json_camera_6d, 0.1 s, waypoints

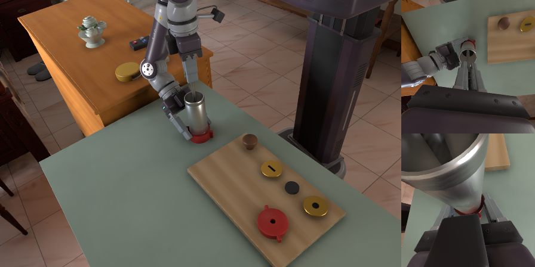R -9 -15 931, 59 81 2, -73 54 -41, 67. L -24 -148 789, 10 70 71, 29 66 -69, 9. Base. Camera 1452, -11 -70 -71
{"right": {"position": [-0.009, -0.015, 0.931], "rotation": [0.343, -0.230, -0.911, -0.734, 0.540, -0.413], "gripper": 0.067}, "left": {"position": [-0.024, -0.148, 0.789], "rotation": [0.951, -0.279, 0.135, 0.292, 0.658, -0.694], "gripper": 0.009}, "base": [0.000, 0.000, 0.000]}

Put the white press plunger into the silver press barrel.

{"right": {"position": [-0.008, -0.015, 0.930], "rotation": [0.342, -0.229, -0.911, -0.731, 0.545, -0.411], "gripper": 0.058}, "left": {"position": [-0.018, -0.119, 0.818], "rotation": [0.951, -0.277, 0.138, 0.292, 0.658, -0.694], "gripper": 0.000}, "base": [0.001, -0.001, 0.000]}
